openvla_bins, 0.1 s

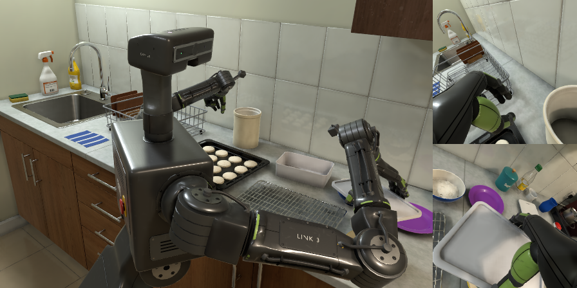R 410 143 960, -2 92 39, 95 -11 30, 96, tips 17 -26 115, 21 119 115, 4 120 117, -12 119 114, -28 112 97. L 14 -155 1610, 17 74 66, 61 45 -66, 24, tips 15 -27 124, 24 -66 126, 6 -67 126, -10 -40 66, -21 -39 59. Base. Camera 1575, 3 -92 -40

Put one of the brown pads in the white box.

128 128 128 128 128 128 255 128 128 128 128 128 128 128 128 128 128 128 128 128 128 128 114 123 138 125 117 123 64 128 128 128 128 128 128 128 128 128 128 128 128 128 128 128 128 128 128
